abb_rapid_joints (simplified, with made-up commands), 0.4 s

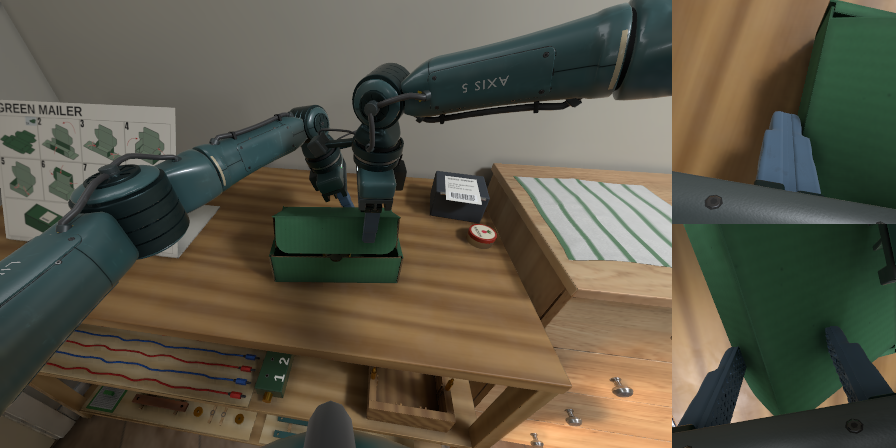R joints 122 18 -119 91 -65 70 -26, 492 -63 128, 12 1 -99, 99 -4 12, 64. L joints 88 0 -84 39 99 -74 124, 624 -40 63, 8 -38 -92, -99 2 -10, 0. Torso joints 262. Base. Head -1 39. Camera 115 -1 422, 78 -1 -62, -2 -100 0
T_ROB_R: MoveAbsJ [122.3,18.2,-119.4,91.3,-64.6,70.0,-25.7], v10, fine, tool0;
T_ROB_R: g_MoveTo 63.7;
T_ROB_L: MoveAbsJ [87.6,0.4,-83.9,39.2,98.6,-74.2,124.3], v10, fine, tool0;
T_ROB_L: g_MoveTo 0.0;
Set_torso [261.9];
Set_base [0.0,0.0,0.0];
Set_head [-1.0,38.7];

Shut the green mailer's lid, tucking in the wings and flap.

T_ROB_R: MoveAbsJ [123.8,18.4,-121.9,96.6,-72.4,63.5,-19.2], v60, fine, tool0;
T_ROB_R: g_MoveTo 46.3;
T_ROB_L: MoveAbsJ [87.6,0.2,-83.8,38.7,98.7,-74.3,123.9], v10, fine, tool0;
T_ROB_L: g_MoveTo 0.3;
Set_base [0.1,-0.1,0.0];
Set_head [-0.9,38.6];
